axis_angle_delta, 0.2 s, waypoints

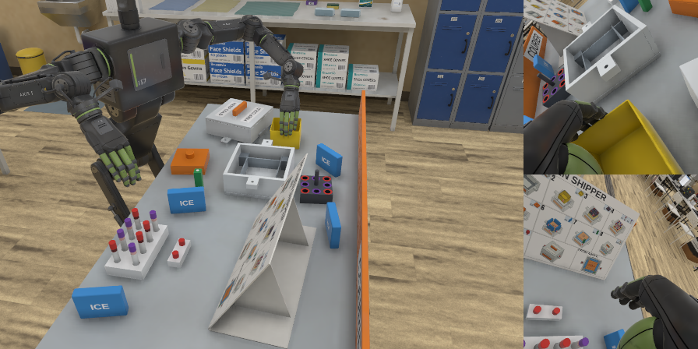R 468 -391 297, 0 1 -100, 100 0 0, 96, tips 15 -12 123, 21 106 124, 4 106 125, -13 107 122, -28 104 102. L 398 377 77, 0 0 -100, -51 86 0, 96, tips 16 16 121, 21 -112 121, 4 -110 124, -12 -110 120, -27 -100 105. Base. Camera 1288 -823 865, -53 63 -57, 77 64 -1

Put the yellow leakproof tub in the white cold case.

right position: 0.0 0.0 0.0; rotation: 0.67 -0.74 0.11 0.1; thumb: 0.0 0.0 0.0; ring: 0.0 0.0 0.0
left position: 0.0 0.0 2.4; rotation: 0.61 -0.74 0.29 0.2; thumb: -0.2 -1.6 0.3; index: 0.0 1.3 0.5; middle: 0.0 1.0 0.2; ring: 0.1 0.3 0.1; little: -0.1 -0.2 -0.1
base: 0.0 0.0 0.0
